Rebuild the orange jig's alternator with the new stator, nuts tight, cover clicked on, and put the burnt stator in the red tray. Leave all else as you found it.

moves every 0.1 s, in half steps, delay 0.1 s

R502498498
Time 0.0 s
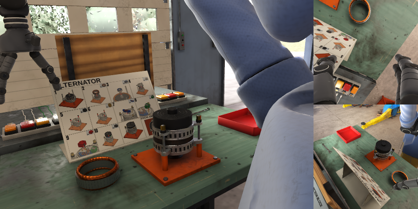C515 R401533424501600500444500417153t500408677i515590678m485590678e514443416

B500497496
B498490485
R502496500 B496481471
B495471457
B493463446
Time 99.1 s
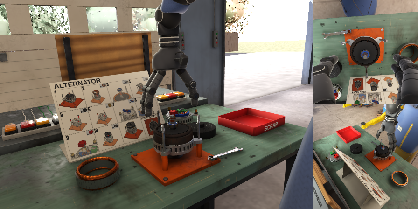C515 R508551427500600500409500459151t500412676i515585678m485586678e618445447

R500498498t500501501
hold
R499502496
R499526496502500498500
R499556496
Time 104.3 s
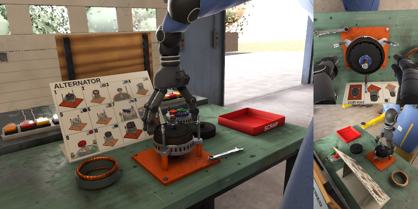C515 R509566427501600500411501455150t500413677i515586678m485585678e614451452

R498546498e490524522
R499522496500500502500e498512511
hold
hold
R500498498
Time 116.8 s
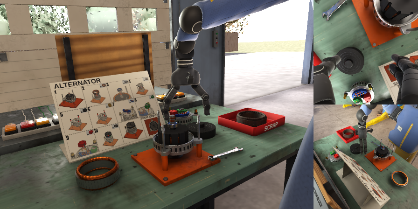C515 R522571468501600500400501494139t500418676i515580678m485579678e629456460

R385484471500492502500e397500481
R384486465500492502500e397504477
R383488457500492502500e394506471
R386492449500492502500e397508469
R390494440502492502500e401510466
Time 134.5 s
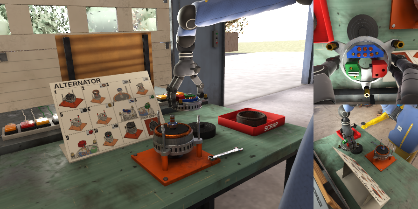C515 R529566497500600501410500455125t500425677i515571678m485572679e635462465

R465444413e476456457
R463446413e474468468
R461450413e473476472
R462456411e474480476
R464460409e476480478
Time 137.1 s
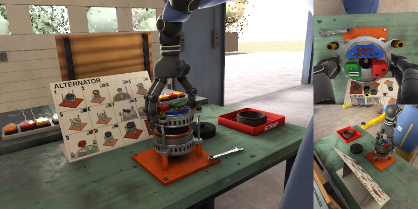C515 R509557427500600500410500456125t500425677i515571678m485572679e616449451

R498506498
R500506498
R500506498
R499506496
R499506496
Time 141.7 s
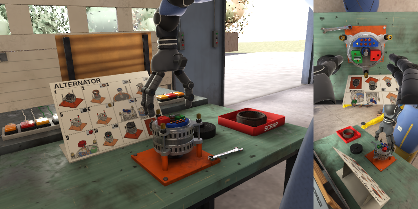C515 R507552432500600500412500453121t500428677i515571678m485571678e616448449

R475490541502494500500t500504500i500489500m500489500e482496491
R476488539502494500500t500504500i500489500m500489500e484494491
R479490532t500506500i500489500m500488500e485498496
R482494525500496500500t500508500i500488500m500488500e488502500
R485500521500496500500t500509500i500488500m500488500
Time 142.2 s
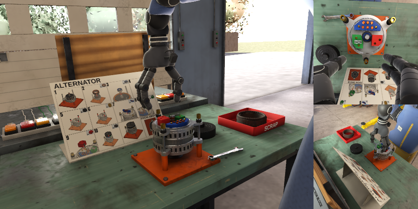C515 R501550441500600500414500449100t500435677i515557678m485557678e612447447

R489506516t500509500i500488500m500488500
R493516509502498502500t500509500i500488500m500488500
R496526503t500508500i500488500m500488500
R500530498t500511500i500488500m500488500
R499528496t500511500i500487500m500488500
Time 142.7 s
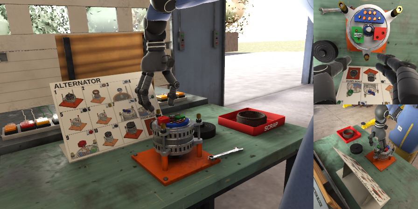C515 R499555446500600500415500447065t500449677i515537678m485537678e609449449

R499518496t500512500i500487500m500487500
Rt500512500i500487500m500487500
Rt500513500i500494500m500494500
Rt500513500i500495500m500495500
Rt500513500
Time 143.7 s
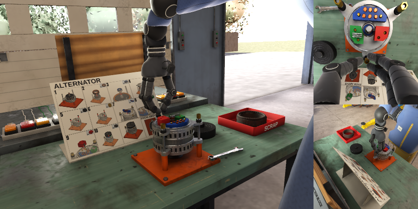C515 R499558446500600500415500447009t500482675i515513676m485513676e609451451

R522498486t500497502i500505502m500506502
R532498486t500493503m500508502e529496503
R509498517500500498500t500491504m500504501e502500500
R472498549m500496499e467508499
R446500529t500499500m500492498e446510495
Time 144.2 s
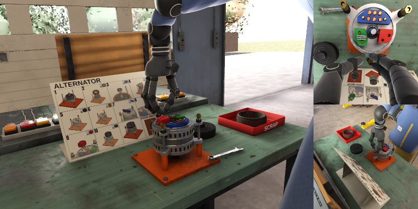C515 R501558447500600500415500447019t500480677i515518678m485525679e612450451

R446500493i500497499m500495499e452504490
R489502445i500495498e489498494
R534496427i500499499e529494503
R558494460e551498514
R546496510t500506499e545502517
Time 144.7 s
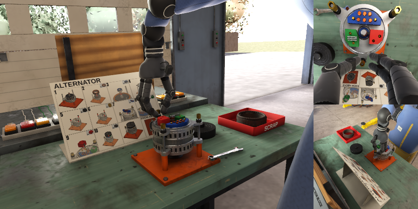C515 R499558441500600501415500447019t500477677i515518678m485519678e607450450

R504500556t500502500e508510513
R465502569e470512505
R447504531m500490497e448510495
R451500488m500497499e454504490
R492498442i500495499e489498494
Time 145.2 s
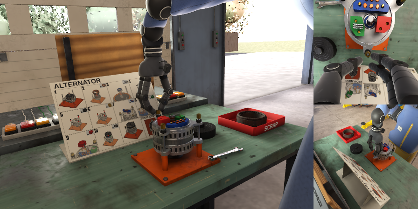C515 R496559450500600499415500447018t500480677i515522679m485519678e606452451

R535494429i500498500e529494503
R556496460i500499500e549498512
R546498510t500505498e543502517
R505500556t500501499e508510513
R463500569e470512505
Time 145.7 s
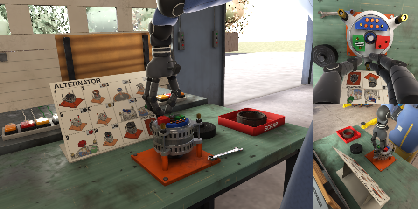C515 R503558442500600501415500447018t500480677i515518678m485522679e612450451

R445502534m500490497e448510495
R452500490m500497499e454504490
R492498442m500499500e491498493
R534496427e527494504
R556496462e549498514
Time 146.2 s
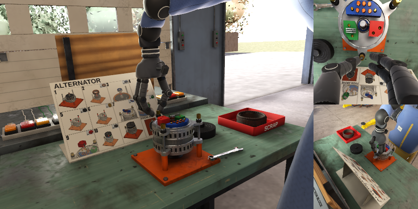C515 R496559444501600500415501448023t500474678i515519678m485518678e605451450

R546498510t500506499e543504517
R505500556t500501500e510510512
R463500569e470512503
R443502536m500490497e446510495
R451500488m500497499e454504490
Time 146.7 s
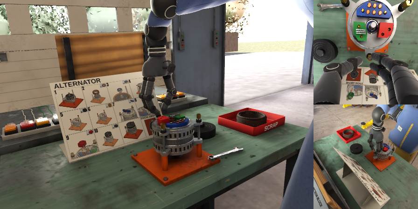C515 R499559448500600499415500447020t500480676i515523679m485521679e609452452

R492498442i500496499e489498494
R535496429i500499500e529494503
R556496460e549498514
R546498510t500506498e543502517
R505500556t500502500e511510514
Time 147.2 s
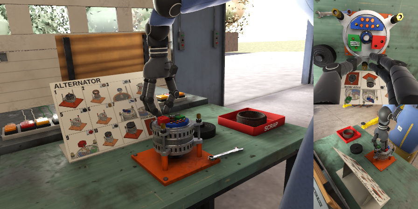C515 R502559441500600501415500447017t500479677i515519678m485518678e610451451

R463502569e470512505
R445504536m500490498e448510495
R451500488m500497500
R492498442i500496499
R531496432
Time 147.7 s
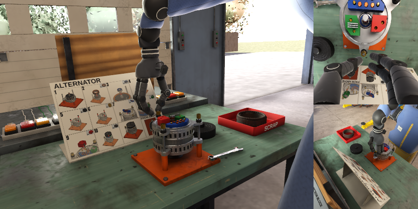C515 R494559449501600499415500447016t500480677i515520679m485518678e604452451

R532496472i500499500
R512496520t500506498e513502506
R499500531t500501499
hold
hold
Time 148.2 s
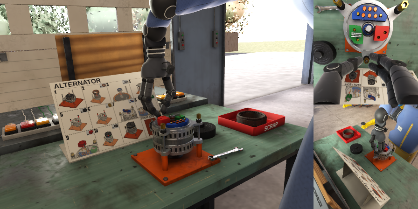C515 R498559446500600500415500447016t500481676i515518678m485518678e608452452

hold
R500496498
hold
R512498490
R533500478
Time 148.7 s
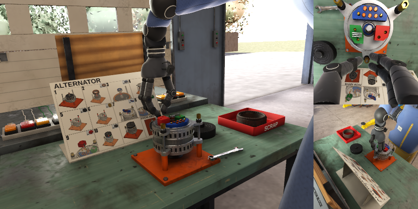C515 R499559446500600500415500447016t500480676i515518678m485518678e608452452

R523498502
R486498547m500495498e487506504
R454500549m500490497e457508495
R440500506m500492497e445506489
R468502465m500498499e468502491
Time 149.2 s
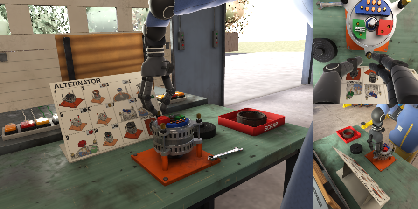C515 R496559450500600499415500447018t500480676i515522679m485519678e608452452

R514498429i500498499e512494498
R536496451m500501500
R523496502t500507499m500501501
R505486532
R497466521t500501500
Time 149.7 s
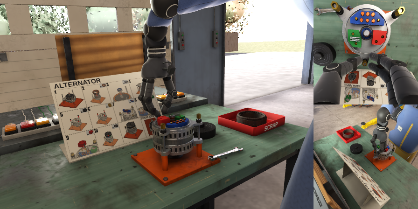C515 R499559444500600501415500447016t500480677i515518678m485518678e608452452

R504452499500496500500
R516454485500486500500
R533470478500472500500e531476482
R548488472502458500500e544478484
R558496462502448500500e555482491
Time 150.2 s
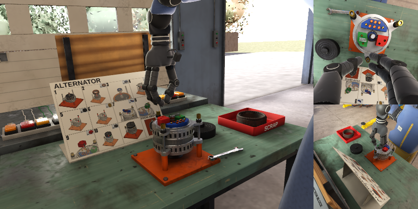C515 R503550443500600500424500436016t500480677i515518678m485518678e614447448

R570496456500440500500e565484491
R573496453500436498500e569484490
R575498453500434498500e569486488
R566498458500440498500e561490492
R553498467500452498500e552494493
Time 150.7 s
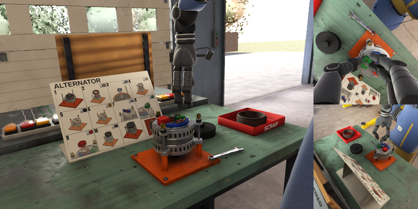C515 R521550433499600501466501406016t500480677i515518678m485518678e631442444

R536510476498466498500e533500501
R522524484498480498500
R509536490500490498500
R501538496
R499528496
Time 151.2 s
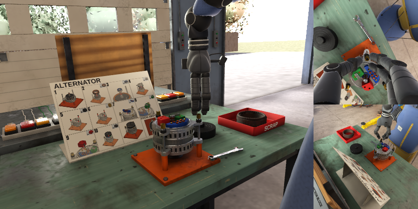C515 R530555427500600500494500400016t500480677i515518678m485518678e638442445

hold
hold
hold
hold
R520500511
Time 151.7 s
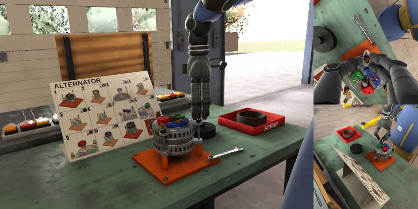C515 R530558427500600500494500400016t500480677i515518678m485518678e637443447

R532500519
R491498516e496504503
R440500506500500500500m500491497e442498496
R439500476m500488496
R469498450m500496499
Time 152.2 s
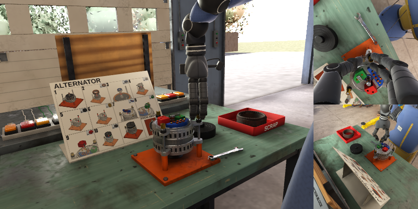C515 R527558430500600499494499400021t500480677i515526680m485520678e636444447

R527498459i500494498
R568498482i500498500m500501501e574504506
R566498519m500501500
R525496542t500506498m500501500
R460498537
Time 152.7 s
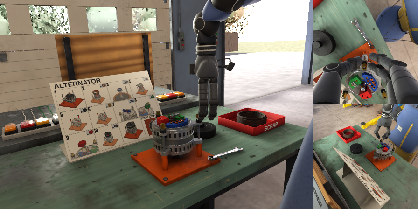C515 R535558425499600500494500400017t500479677i515518678m485518678e642444447

R419500512e425498499
R433502477m500489497e436492491
R474496452m500496499e476494492
R527496459i500495498e533500502
R570498484e574506508
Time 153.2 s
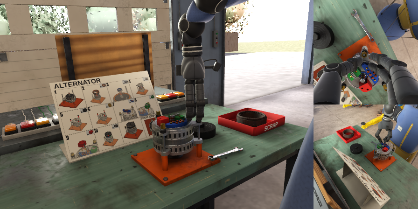C515 R526558424501600500495500400016t500480676i515519679m485518678e632443446

R566498519e571512512
R525498542e533512513
R460500537i500501500e467506508
R421500511e427500500
R433502477m500489497e434496495
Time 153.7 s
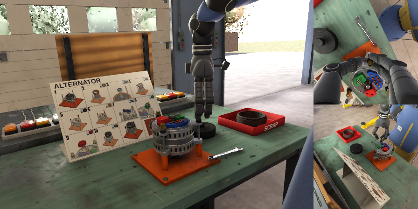C515 R530558430500600500495499400019t500480676i515518678m485525680e640445448

R472496452i500495499m500496499e475496494
R527496459i500495499e533500501
R570498482e574506508
R566498519t500502500i500499500m500501500e571510512
R524498543t500506498e531512513
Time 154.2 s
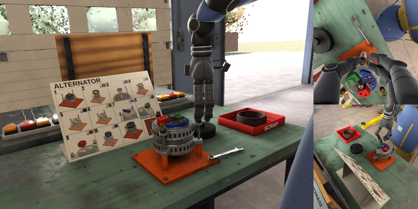C515 R532559424500600501494501400021t500475678i515519678m485518678e639444447

R462500537e469506507
R421500513t500501500e427500500
R433500477m500489498
R471496450t500499500m500495499
R529498458i500494498
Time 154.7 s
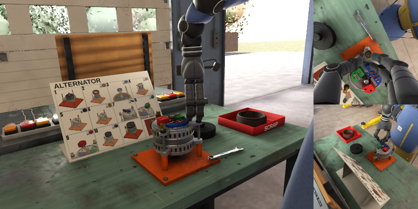C515 R526559427501600500495500400017t500481677i515521679m485520678e632444447

R570498482i500498500e574504506
R564498519m500501500
R524496543t500507499
R462500537t500502500
R421500511m500496499e427498498
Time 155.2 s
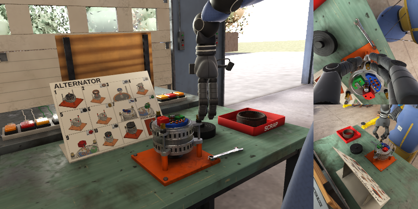C515 R535559428499600500494500400019t500479676i515518678m485522679e643445449

R433502477i500501500m500489498e436492491
R470498452i500497499m500495499e476494492
R528498461i500495498e533502501
R570498482e574506508
R566498519i500499500m500501500e571512512
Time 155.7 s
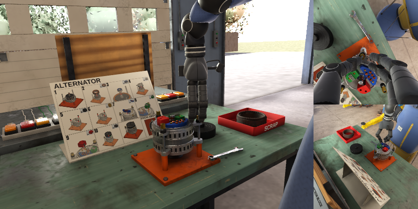C515 R529559424500600501494501400021t500475678i515519678m485518678e634444447

R525496540t500506498e533512513
R461498535e467506508
R421500513t500501500e427498500
R433502479m500489497
R472498452t500499500m500496499
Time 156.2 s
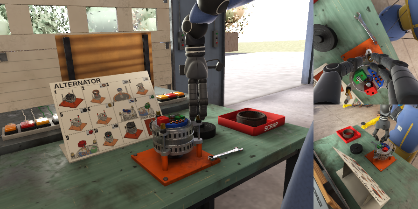C515 R529559430501600499495499400020t500481676i515523679m485522679e635445449

R527498459i500494498
R565498479i500498500e570504506
R544498507t500502500e548506506
R492496522t500507498e497506505
R473500519t500502500i500501500
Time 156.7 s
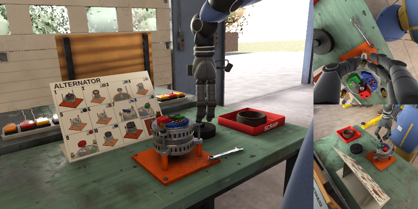C515 R533559425499600500494500400018t500478677i515518678m485518678e640445448

R485500505
hold
hold
hold
R498498498
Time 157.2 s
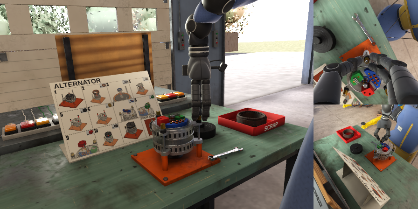C515 R530559427500600500494500400016t500480677i515519678m485518678e637445449

hold
R497498496
R497498496
hold
hold
R522498508
